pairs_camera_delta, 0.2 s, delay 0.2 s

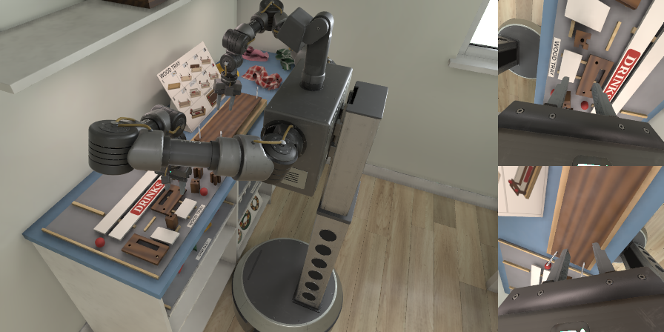R -107 -257 1449, -18 77 61, 96 0 29, 44. L -252 76 1135, -9 71 70, -95 -26 14, 44. Base. Camera 948, 3 -74 -67

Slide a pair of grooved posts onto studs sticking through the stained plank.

R: position x=-8 y=+77 z=-75 rotation rx=+2.0 ry=-6.0 rz=-8.9 | L: position x=-11 y=+55 z=-40 rotation rx=-2.7 ry=+2.2 rz=-1.8 | base forward=+0 left=+0 turn_left=+0.0
